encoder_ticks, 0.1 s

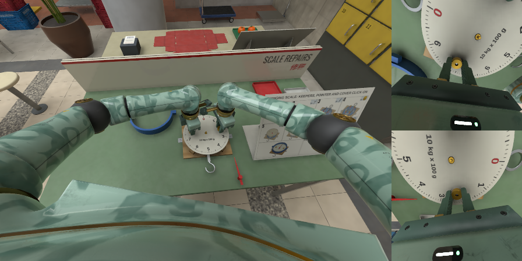R joints 67 10 -88 67 94 -92 -32, 489 -41 69, 0 1 -100, 87 49 0, 22. L joints 60 21 -80 84 89 -99 31, 456 88 70, 1 -1 -100, -87 -49 0, 23. Torso joints 411. Base. Head 9 58. Camera 110 11 633, 52 9 -85, 16 -99 0
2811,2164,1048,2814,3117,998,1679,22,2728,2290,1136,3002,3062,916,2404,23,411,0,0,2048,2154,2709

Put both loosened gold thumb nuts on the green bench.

2805,2163,1060,2810,3106,991,1331,0,2727,2291,1136,3002,3067,912,2754,0,411,0,0,2048,2155,2708
